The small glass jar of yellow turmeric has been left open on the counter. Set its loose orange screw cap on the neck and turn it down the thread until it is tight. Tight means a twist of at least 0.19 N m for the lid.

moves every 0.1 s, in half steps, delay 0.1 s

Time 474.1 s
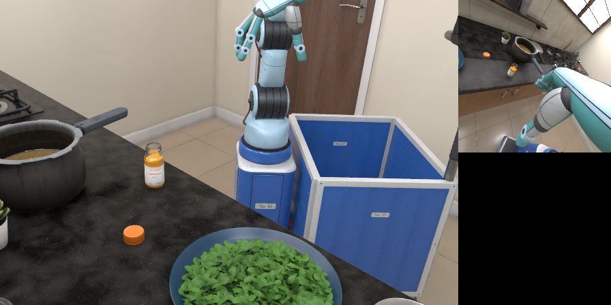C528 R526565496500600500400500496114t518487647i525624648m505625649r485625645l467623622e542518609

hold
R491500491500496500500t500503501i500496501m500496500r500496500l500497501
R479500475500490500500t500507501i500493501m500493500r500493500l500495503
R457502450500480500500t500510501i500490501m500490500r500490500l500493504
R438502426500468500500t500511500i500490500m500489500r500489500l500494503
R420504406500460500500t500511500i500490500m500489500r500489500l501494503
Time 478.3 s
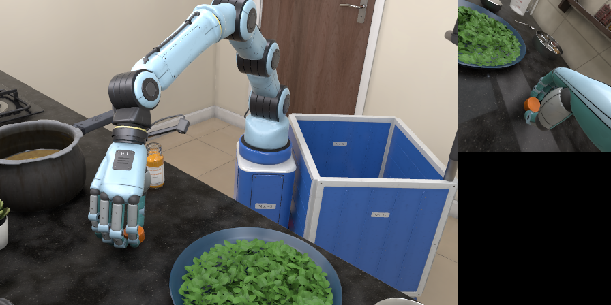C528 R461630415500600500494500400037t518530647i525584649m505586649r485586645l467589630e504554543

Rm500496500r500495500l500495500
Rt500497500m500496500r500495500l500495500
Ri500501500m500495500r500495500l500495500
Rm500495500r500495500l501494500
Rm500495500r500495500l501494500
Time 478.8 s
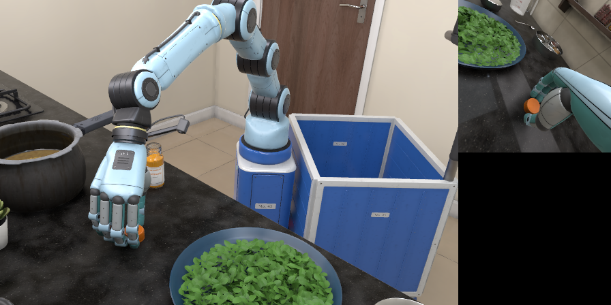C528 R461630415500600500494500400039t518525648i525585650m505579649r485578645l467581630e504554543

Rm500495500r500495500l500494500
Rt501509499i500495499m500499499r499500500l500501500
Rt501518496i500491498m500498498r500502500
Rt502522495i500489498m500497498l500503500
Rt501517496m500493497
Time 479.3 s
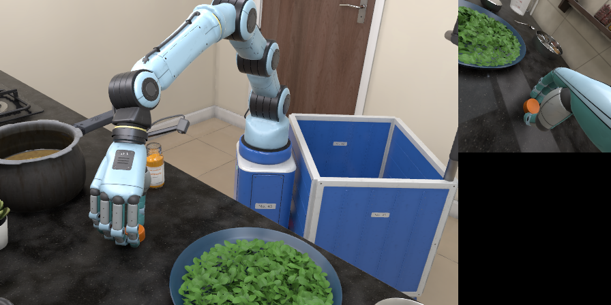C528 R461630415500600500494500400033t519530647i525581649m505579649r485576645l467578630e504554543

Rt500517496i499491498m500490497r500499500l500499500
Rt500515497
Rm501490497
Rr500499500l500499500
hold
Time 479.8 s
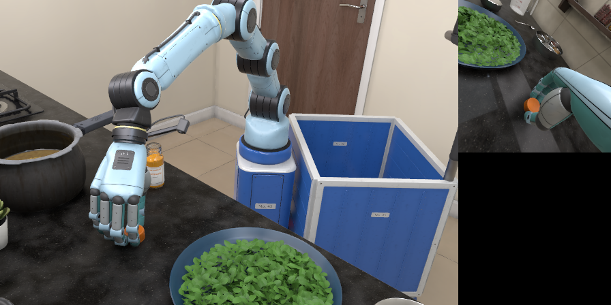C528 R461630415500600500494500400032t518530648i525580649m504578649r485575645l467577630e504554543

R500496500t500521495i500491498
R500486500t501530491i500486496m501488496
R500470500500496500500t501531490i500485496
R501446502499480503500t502532489i499483495m501485495r500498500l500499500
R501426506500458504500
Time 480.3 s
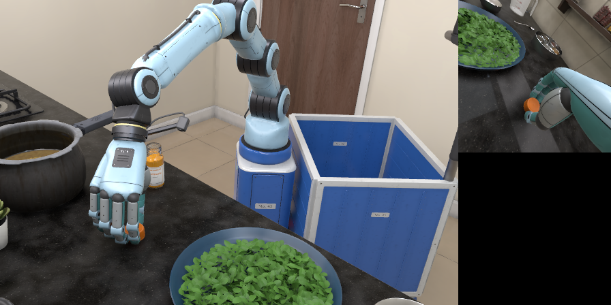C528 R461627415500600500495500400031t518531648i526580649m505579650r485574645l467577630e503554543

R501412515498440505500
R500408527498430505500t503535487i499481494m500483493
R501412542498426505500t504539484i499478493m500481492
R501420555498426505500t504543482i499476492m501480492
R500432572498426505500
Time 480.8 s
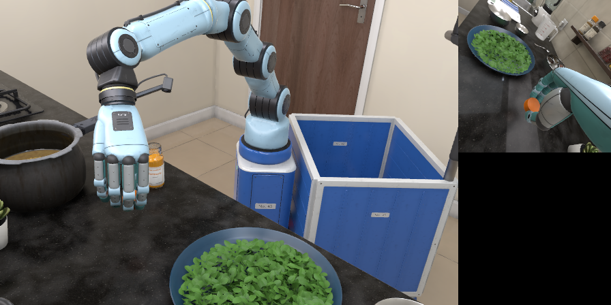C528 R461608420495600498541500409030t518532647i525580649m504579650r485573645l467576630e498556543

R499448583497424504500
R500462594496424504500
R498476599495424503500
R499486601496426502500
R499494601496426502500
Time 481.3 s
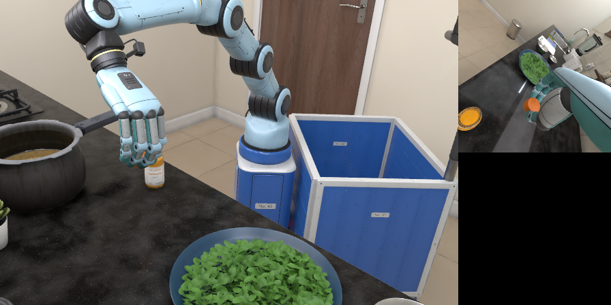C528 R461598439493599490584500446030t517532647i526580649m505580650r485573645l467576630e494552549

R500500598496426502500
R499504597496430500500
R497510584497438499500
R497510571497448499500
R497512553500460500500
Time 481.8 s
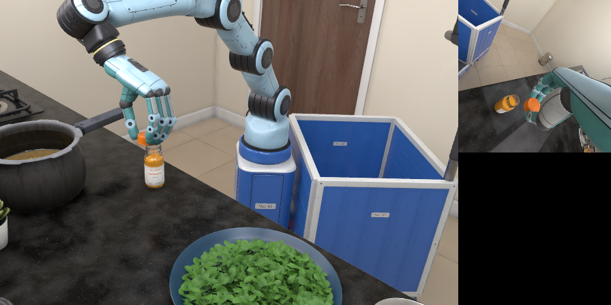C528 R461599459499598483600500495030t517532647i526580649m505580650r485573645l467576630e493549554

R499508538500472500500
R500506522502484499500
R501504511t506539484i498478492
Rt505532489i498482495m500482493
Rt505529490i498483495
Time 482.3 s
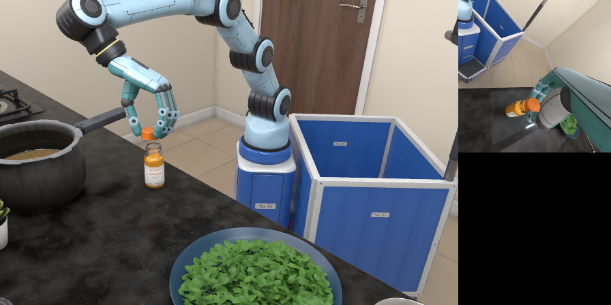C528 R461600465502598482599500511030t517532647i525580649m505579650r485573645l467576630e493549555

Ri499483495m501483493
R500502500t502530490
R506512504496500500500
R510522506491500500500
R511522508
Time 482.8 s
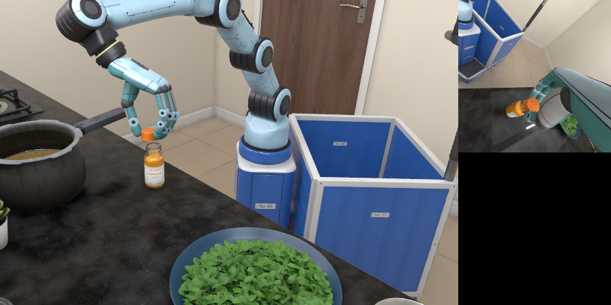C528 R461602465502598482599500511030t520531648i525580649m505578650r485573645l467576630e494548557

R504518504t500533489i499482495
R502510499t500531490i499483495
R501504497
R502502495
R502500495
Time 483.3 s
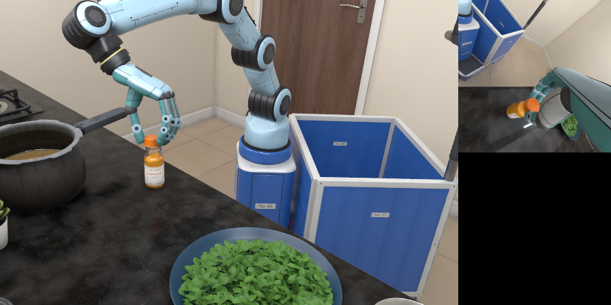C528 R462605465502598479599500511030t518531648i525580649m505578650r485573645l467576630e495547558

R501502493507500501500
R501502493514500502500
R500506491521500503500
R501506493526500503500
R500508496526500503500
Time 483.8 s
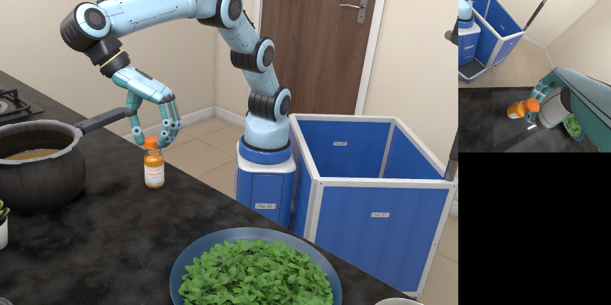C528 R462605464501599488599500511030t518531648i525580649m505578650r485573645l467576630e493551552

R501510497521500503500t501533489i499482495
R501508497514500502500t501531490i499484495
hold
R500502500
hold
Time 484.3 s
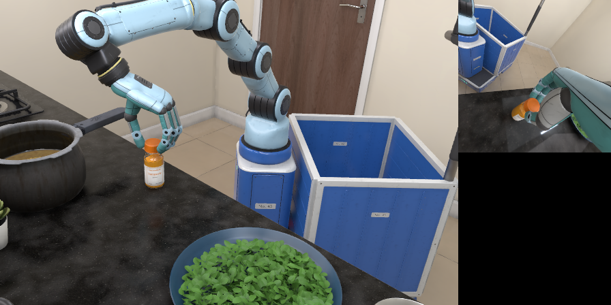C528 R463607464500600500599500511030t518530648i525579649m505578650r485573645l467576630e492556547

hold
R500506500
R501512502
R501520502
R500524500t502534488i499484495
R500528500t503539486i499482495m501483493
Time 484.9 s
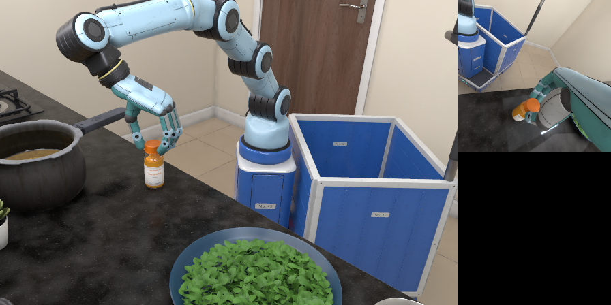C528 R463608464500600500599500511030t518530648i525579648m505578649r485573645l467576630e492556547

R500530500t503543483i499480494m501482493
R500530500t505546480i499478493m500485495
hold
hold
R499528498502516499500
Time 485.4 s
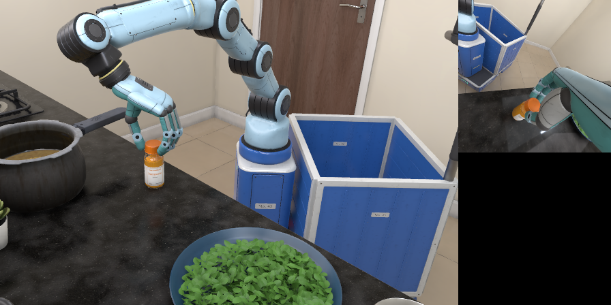C528 R463608464500600499599500511029t518531647i525579648m504578649r485573645l467576630e492555548

R499524498502534499500
R499524498502562499500
R501524497502580499500
R502524499502594499500
R500526500500598500500
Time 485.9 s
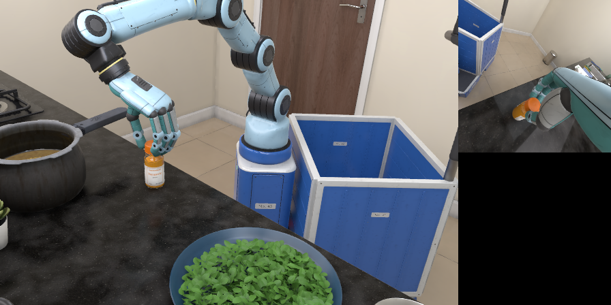C528 R463608464500600500594500467029t517532647i525579649m504578649r485573645l467576630e495546558

R500526500500600500500
R500526500500600500500
R499526498500600500500
R500526500501598502500
R500526500501598502500
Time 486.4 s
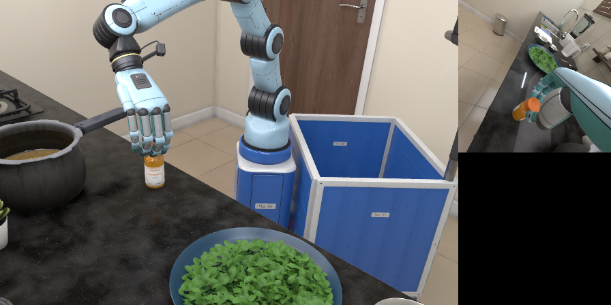C528 R463608464501600500546500411029t517532647i525579649m504578649r485573645l467576630e507533575

R500526500501598502500
R498526501501592502500
R500526500501586502500
R500526500500578500500
R501528502502574499500
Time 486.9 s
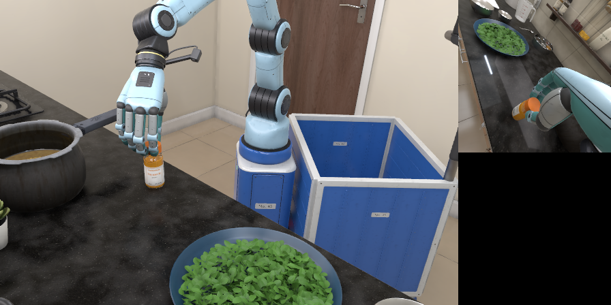C528 R463608463500600499479499402029t517532647i525579649m504578649r485572645l467576630e519527585

R501528502503570501500
R500528500503568501500
R500528500503568501500
R498528501503568501500
R498528501504574500500
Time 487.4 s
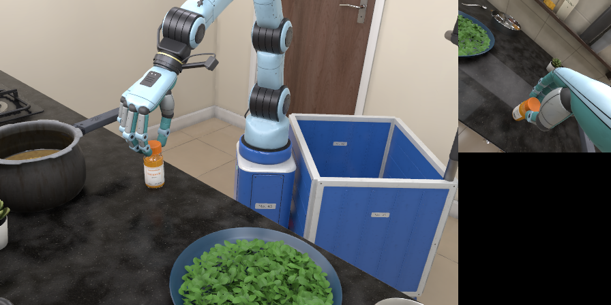C528 R463609463500600499433499426029t517532647i525579649m504578649r485572645l467576630e524526586

R498528501504580500500e507508456
R498528501504588500500
R498528501503594501500
R498528501503598501500
R498528501504600498500
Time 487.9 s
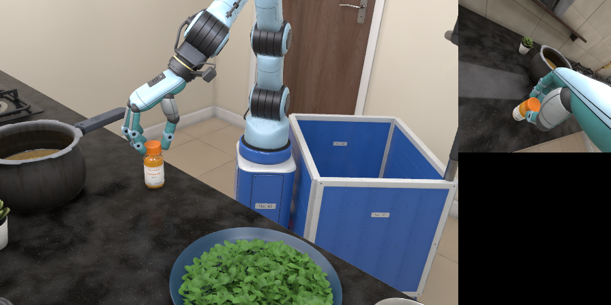C528 R462609463500600498402499482029t517532647i525579649m504578649r485572645l467576630e525529575

R499528503504596498500
R499528503504592498500
R499526503504578498500
R500528500505560497500
R501526502505538497500
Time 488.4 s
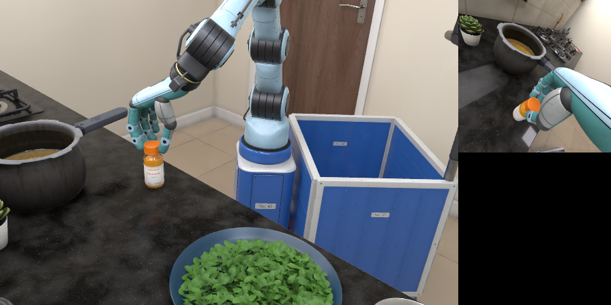C528 R462609463499600498410500544029t517532647i525579649m504578649r485572645l467576630e522537558

R501526502504520498500
R501526502
hold
hold
R500520500504498498500
R500514500504496498500
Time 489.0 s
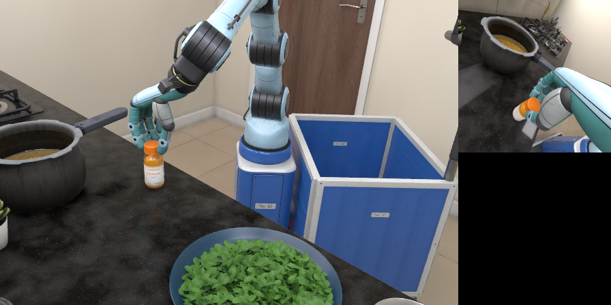C528 R462609463499600499415500552029t517532647i525579649m504578649r485572645l467576630e521539555

R502506499502494499500
R502498499t504534488i499482495m501488496
R502498499t501512497i500494498m501495498
Rt500499500i500499500m500500499
Ri500500499r500501500l500501500
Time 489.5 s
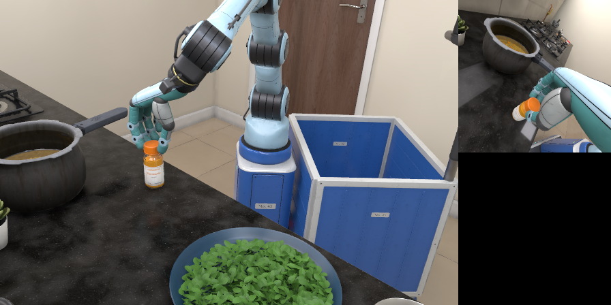C528 R462608463499600500413499550031t517531647i526580649m504580650r485572645l467576630e521539556

Rt500500499i500501500m500501500r500502500l500502500
Rt500501500
Rt500499499i500503500m500503500r500504500l500504500
Rt501494500i499507500m500507500r500509500l500508500
Rt501491500i499511500m501510499r500514500l500514500
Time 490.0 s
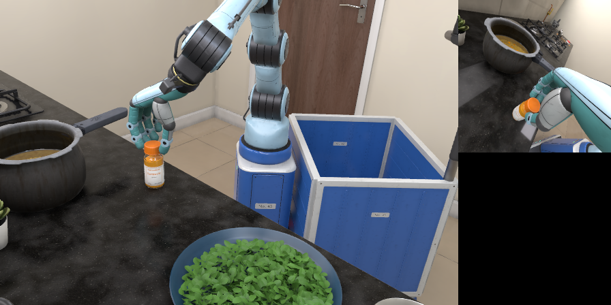C528 R462608463500600500413500549039t517527647i526584649m504583649r485577645l467580630e521539556

Rt501492501r500514500l500513500
Rt501496501i500504500
Ri500499500m500501500
Rt500501500
Rt500501500
hold
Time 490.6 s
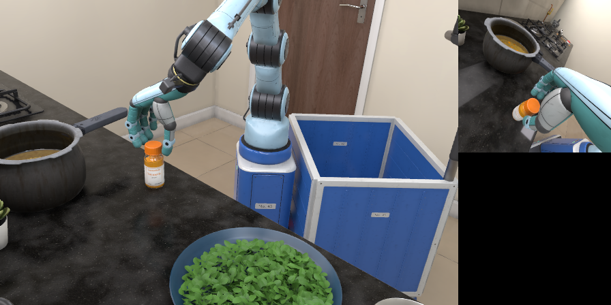C528 R462608463500600500413500549052t518521648i525591649m504591649r485591645l467593630e521539556

R500498500
hold
R502496499
R504496498500496500500
R504498498500482500500
R502500499500464500500
R501500502500438500500
R501498502500416500500
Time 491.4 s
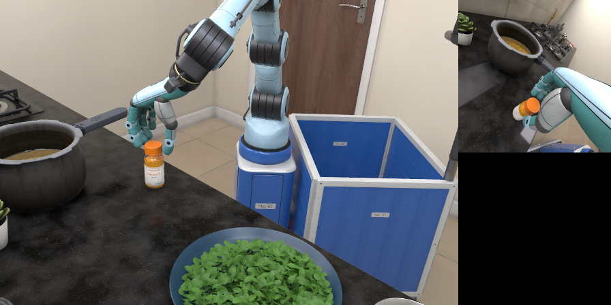C528 R463608463500600500407500537052t518521648i525591649m504591649r485591645l467593630e523536560

R502498504500402500500
R502498504498398501500
R502498504497396499500
R502498504497398499500
R499498503497404499500
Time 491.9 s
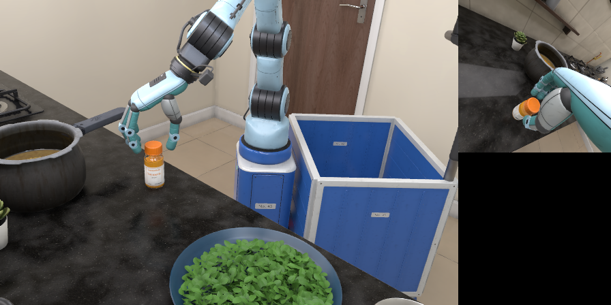C528 R463608463501600501407501464052t518521648i525591649m504591649r485591645l467593630e525527579

R499498503497414499500t500501500m500499500r500499500
R496496502496430502500t500504500i500496500m500496500r500496500l500496500
R496496502496448502500t500508499m500498500r500495500l500495500
R498498501497470499500t500501500i500500501m501500500r500499500l500501500
R498500501497486499500t500501500i500499500m500498500r500498500l500499500
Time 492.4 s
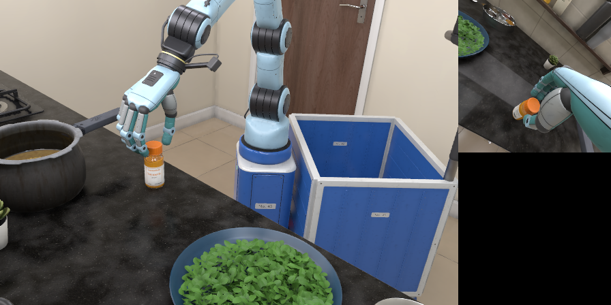C528 R463608463499600501440500420044t518526648i525587649m504588649r485587645l467589630e523525586

Rt500502500i500495500m500495500r500495500l500496500
Rm500495500l500496500
Rt500504500i500495500m500495500r500495500l500496500
Rt500503500i500496500m500495500r500497500l500496500
Rt500503500
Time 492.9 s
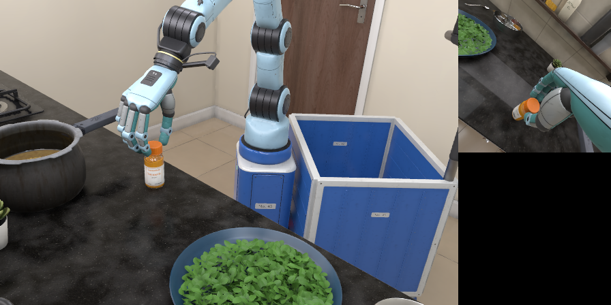C528 R463608463500600499443499418037t518528648i525583649m505583649r485582645l467587630e523525586

Rt500505499i500496499m500499500r500498500l501496500
Rt502523494i500488497m500496498r500497500l501496500
Rt504537487i499480494m501492497r500497500
hold
Rt503531489i499479494m501490497r500498500l500498500
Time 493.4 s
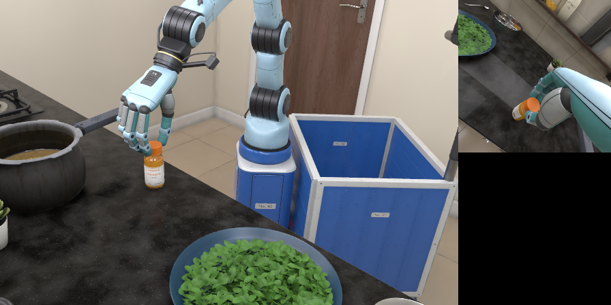C528 R463608463500600499443499418030t518533647i525582649m505581649r485578645l468580630e523525586

Rt502527491i499481495m500490497r500498500l500497500
Rt502522493i499484495m500491497r500498500
Rt501517495i499486496m500494498
Rt501515496i499486497
R501502502t503531490i499479494m501490497
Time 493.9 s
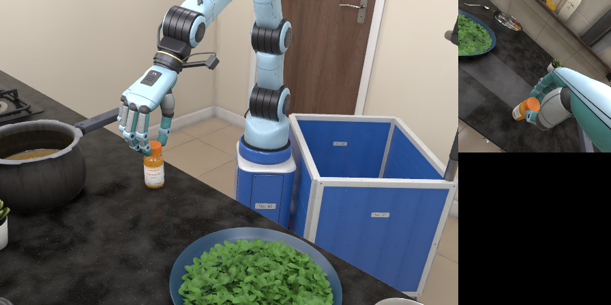C528 R463608463500600499443499418031t518532647i526582649m504581649r485576645l468577630e523525586

R502504504502500499500t505546480i498471490m501485495
R502512504t506547478i498471489
R502522504t505547478i498469489m501483494r500498500l500499500
R503526501500510500500
R503528501502526499500
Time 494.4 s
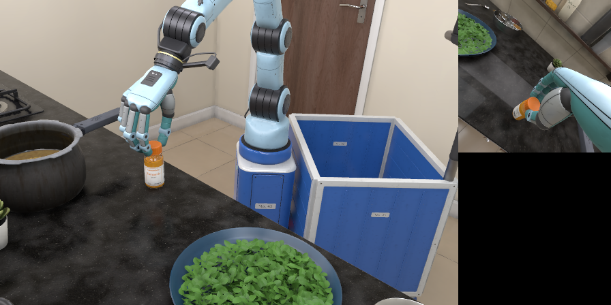C528 R463608464500600499443499418029t518534647i525582649m504580649r485575645l468577630e524525587

R502530499504546498500
R502532499504562498500t506547477m501485495
R501532497504574498500
R499532498502582499500
R499532498504586498500
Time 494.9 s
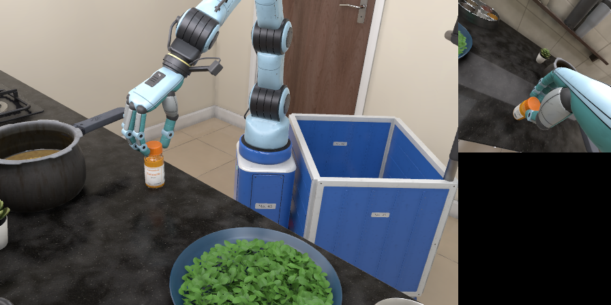C528 R463609463500600498415499447029t518534647i525582649m504581649r485574645l467576630e526527582

R499534498504588498500
R498534496504586498500
R497534495504586498500
R497534495505584497500
R498534496505580497500
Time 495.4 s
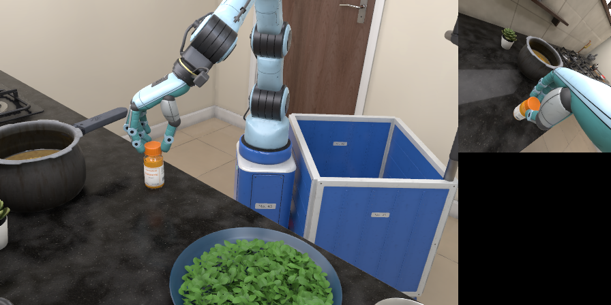C528 R463609463499600497400499509029t518534647i525582649m504581649r485574645l467576630e524533566

R499534498505568497500
R500534500505550497500
R500534500504532496500
hold
hold
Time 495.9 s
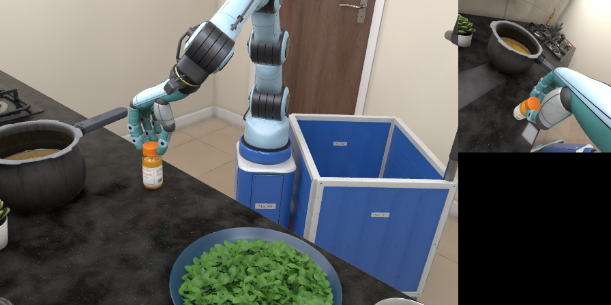C528 R462609462498600499412499548029t518534647i525582649m504581649r485574645l467576630e522540555

hold
R503540501501506497500
R503546501501512497500
R503546501503522496500
R502546499502528495500
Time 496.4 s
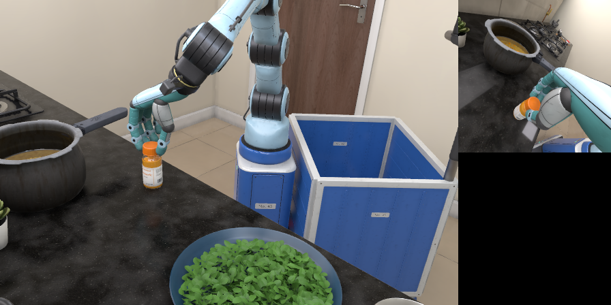C528 R462609462498600499415499552029t518534647i525582649m504581648r485574645l467576630e521541554

R502546499502532495500
R503546501502532495500
R502546499503530496500
R502546499503528496500
R504546498503522496500
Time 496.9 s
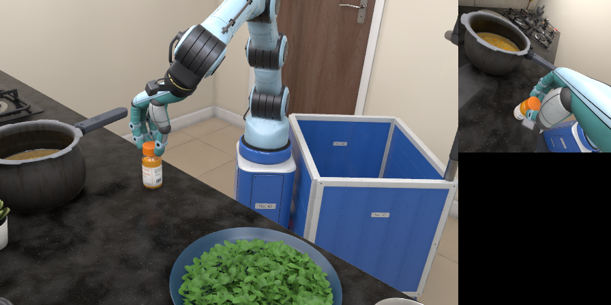C528 R462609462498600499428499570029t517535647i525582649m504582648r485574645l467576630e519545548

R504544498502516495500
R504544498502510495500
hold
hold
hold
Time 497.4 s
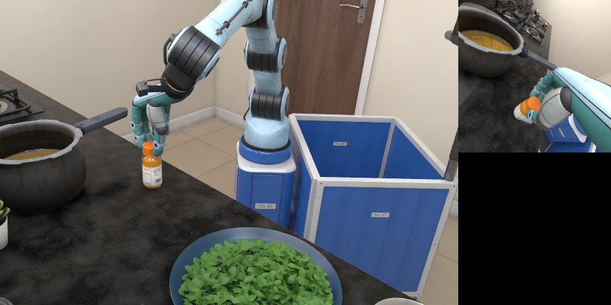C528 R462609462498600500435499576029t516535647i525582649m504582648r485574645l467576630e518547546

R502534499500496496500t503525492i499484496m501491498
R502524499500492496500t501500500i500499500m500499500
R500510500501490497500t500499500i500501500m500501500r500501500l500501500
R500498500501492497500
R501490502t500500499r500502500l500502500
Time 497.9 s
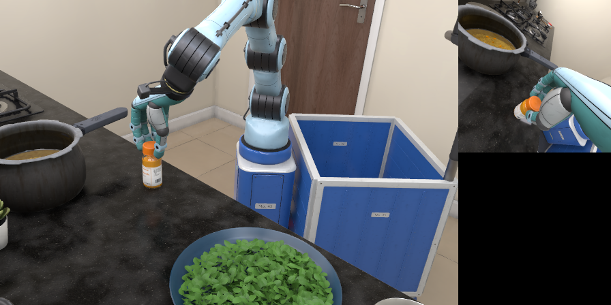C528 R462610462500600501431499573034t517532647i526584650m504584649r485574645l467577630e518546547

R501490502i500501500m500501500r500502500l500502500
Rt500496500i500504500m500505500r500506500l500506500
R500496500t500489501i499508500m500510500r500512500l500512500
Rt501486501i499509499m501511500r500514500l500515500
Rt501488501i499509499m501510500r500515500l500514500
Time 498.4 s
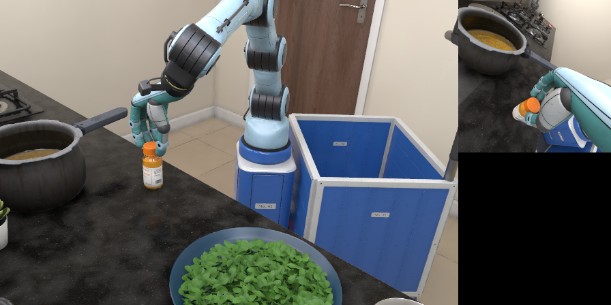C528 R462608462500600500431500572051t517523647i525591650m504593649r485586645l467589630e518546547

R500500500500498500500i500504499m501505500
R500496500i500501500m500501500
R500482500m500498500
R500460500t500499500i500501500m500499500r500502500l500502499
R500430500t500496500i500504500m500503500r500505500l500506500
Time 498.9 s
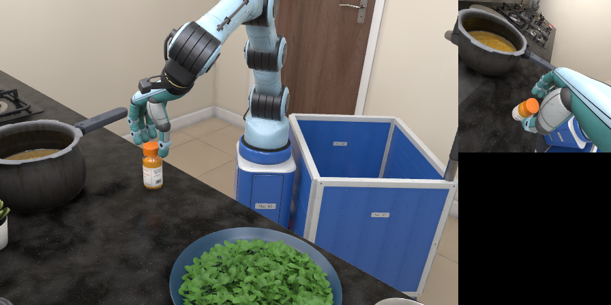C528 R462606462500600500430500571062t518516648i525595649m505596649r485595645l467597630e518545548

R500404500t500492500i500508500m500508500r500508500l500509500
R501392502t500491500i500508500m500508500r500508500l500508499
R501394502l500504499
R501414502r500503500
R500438500
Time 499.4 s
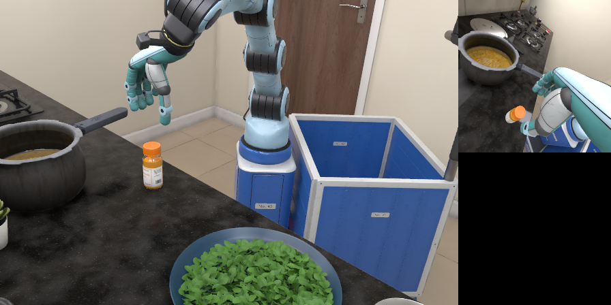C528 R462584463500600500430500571080t517507648i525604649m505604649r485605645l467607629e518546546

R500466500
Rl501499501
R500496500
Rl500499500
Rl500501500
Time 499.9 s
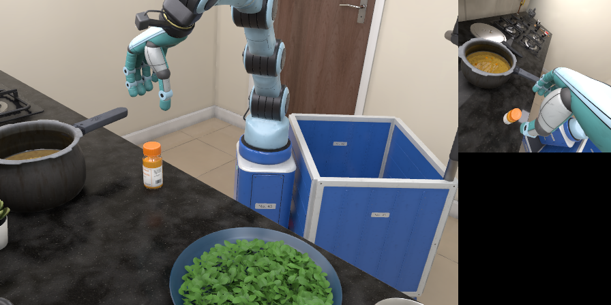C528 R462580462500600500430500571080t517506648i525604649m505604649r485605645l468605630e517547545

hold
hold
hold
hold
hold
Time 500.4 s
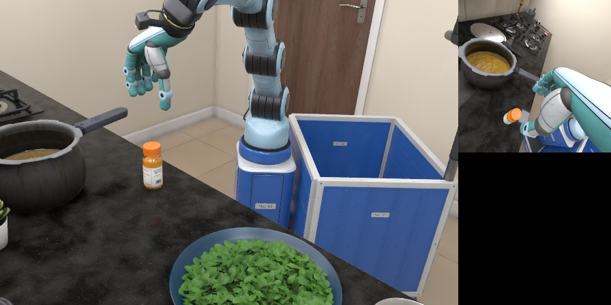C528 R462580462500600500430500571080t517506648i525604649m505604649r485605645l468606630e517547545

hold
hold
hold
hold
hold
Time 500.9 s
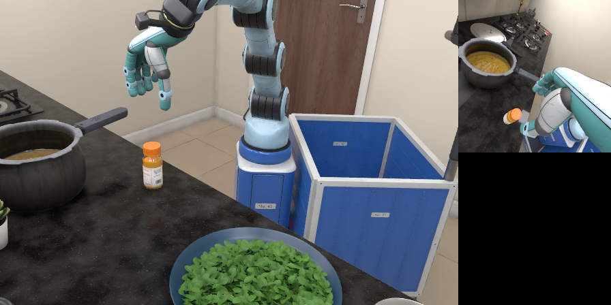C528 R462580462500600500430500571080t517506648i525604649m505604649r485605645l468606630e517547545

done
